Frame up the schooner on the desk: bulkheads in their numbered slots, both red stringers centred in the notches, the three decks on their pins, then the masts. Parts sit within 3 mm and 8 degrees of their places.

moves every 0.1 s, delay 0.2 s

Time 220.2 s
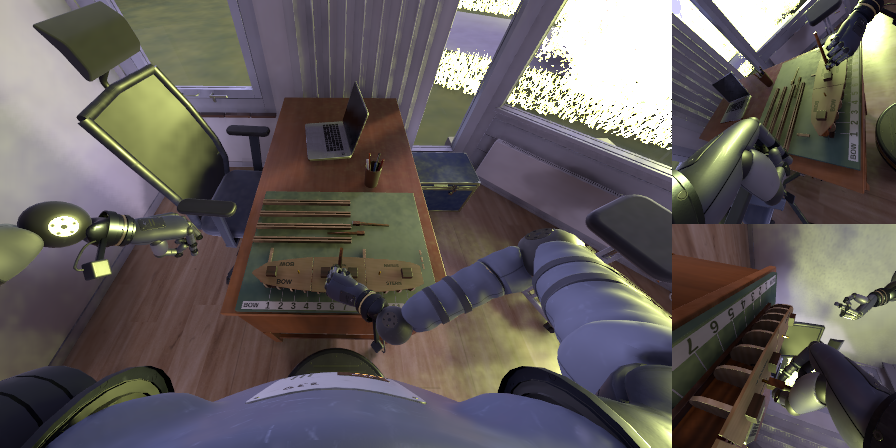C555 R503652314498550587400497499003t516535624i516560626m507544565r490542558l479541553e597592295 L413622315499600500423500436000t521456581i517452625m506457575r490460566l478461559e362558228 E500554

hold
hold
R500501499
hold
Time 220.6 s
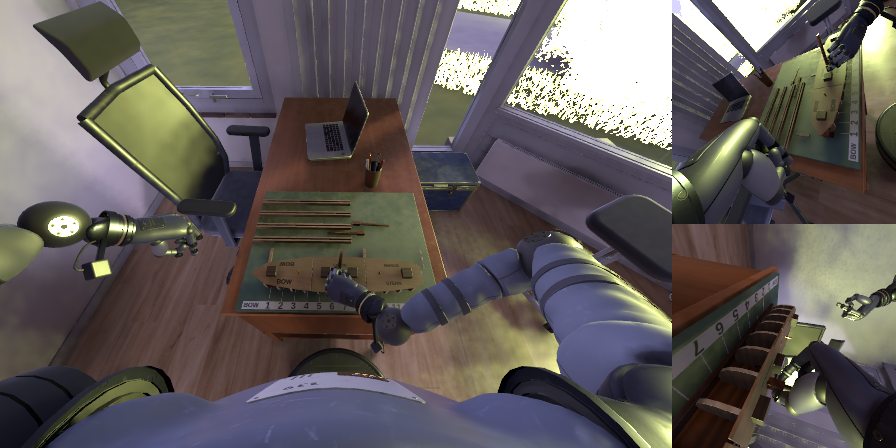C555 R503653314498550587400497499003t516535624i516560626m507544566r490542559l478540553e596592294 L413622315499600500423500436000t521456581i517452625m506457575r490460566l478461559e362558228 E500554

hold
Rt500504499m500500501
hold
R501501499t500503499i500496499
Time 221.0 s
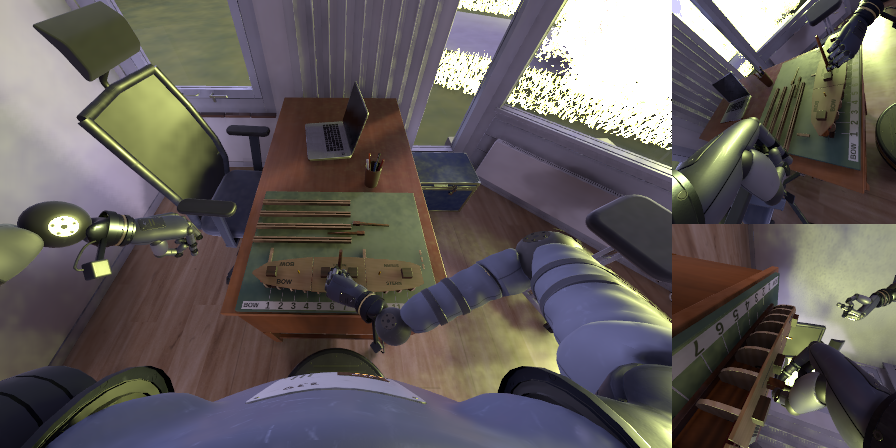C555 R503653314498550587400497499003t516535624i516560626m507544566r490542559l478540553e596592294 L413622315499600500423500436000t521456581i517452625m506457575r490460566l478461559e362558228 E500554

Rt500501500i500499500
R501502499t500499500i500501500m500500499
Rt500498500i500502500
Rt500497500i500503500
